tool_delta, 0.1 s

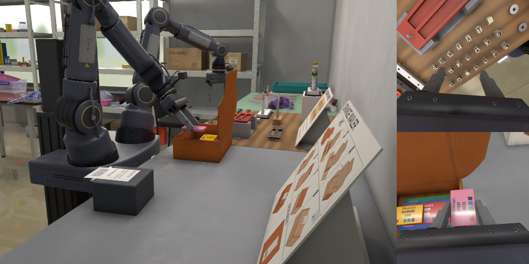R -18 246 1116, 64 74 -20, -29 -1 -96, 50. L 95 223 1603, 0 100 0, -89 0 -45, 70. Base. Camera 1195, 0 24 97, 100 -1 0

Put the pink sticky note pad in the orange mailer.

R500448508502500499490 L500500500500500500500 B500500500
